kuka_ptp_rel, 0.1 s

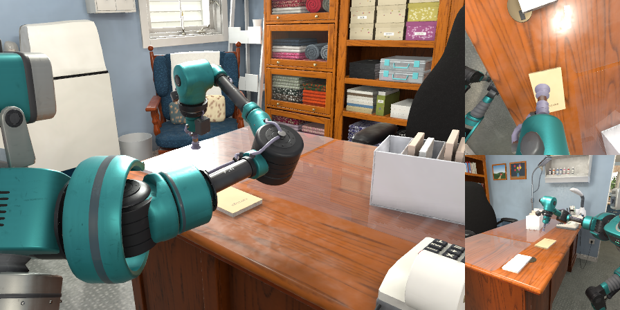R joints 134 56 -67 92 -92 106 -13, 502 -249 126, 22 3 -97, 73 -67 14, 40. Torso joints 206. Camera -430 -375 427, 94 4 -33, 3 -100 -4

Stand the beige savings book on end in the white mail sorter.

PTP_REL {A1 -1.61, A2 -0.24, A3 -1.24, A4 -3.08, A5 -0.36, A6 0.66, A7 -1.99}
